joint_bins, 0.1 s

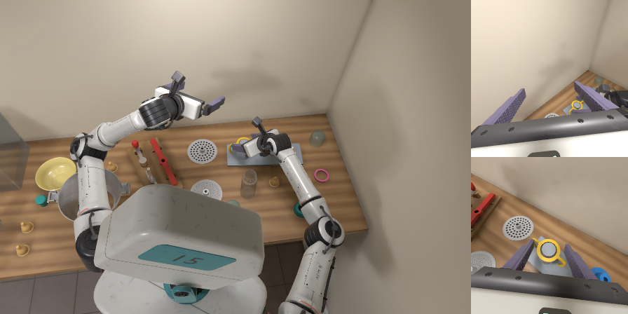R joints 78 4 -74 57 -101 54 -11, 649 125 94, 34 58 -74, 86 -51 0, 79. L joints 82 47 -41 118 -129 100 49, 569 251 369, 85 1 -53, 2 -100 0, 128. Torso joints 360. Base. Camera -54 -142 1139, 50 21 -84, 44 -90 3

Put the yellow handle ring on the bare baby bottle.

128 128 128 128 128 128 128 110 128 128 128 128 128 128 128 255 128 128 128 128
